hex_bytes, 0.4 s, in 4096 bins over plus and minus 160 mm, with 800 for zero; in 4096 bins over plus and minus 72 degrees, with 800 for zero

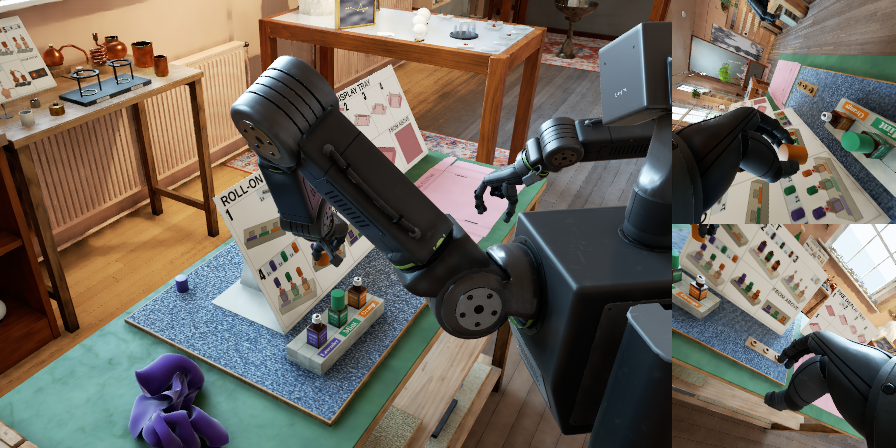R 318 607 1037, 0 100 0, -73 0 69, 41, tips 12 12 105, 20 66 106, 6 67 106, -8 34 55, -18 33 50. L -21 635 938, -27 91 33, -64 9 -77, 19, tips 12 -23 104, 20 -53 105, 5 -54 105, -9 -36 47, -18 -35 43. Base. Camera 1678, 0 52 85, 100 0 0

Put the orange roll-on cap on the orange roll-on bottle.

7F67FB8008008008007BE8008008008008008008008008008008008008008008009EF6348D97BE7F187EF31800800800800800800800800800800800800800800800800800800
